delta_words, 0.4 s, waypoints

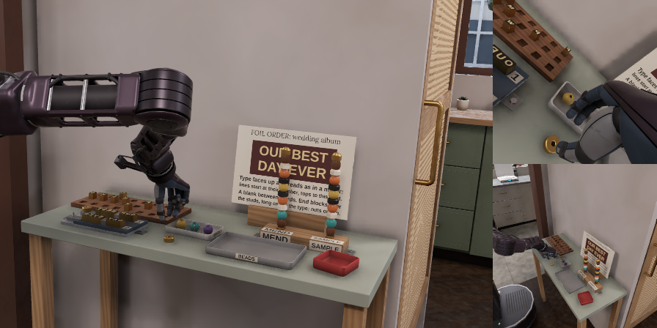R -162 400 1251, 0 100 0, 39 0 92, 29, tips 12 18 104, 20 60 105, 5 60 105, -8 34 55, -18 33 50. Base. Camera 462, 1 21 98, 100 -5 0

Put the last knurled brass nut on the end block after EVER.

R right 4 down 51 near 5 cw 1t500500500i500499500m500500500r500500500l500500499 B500500500
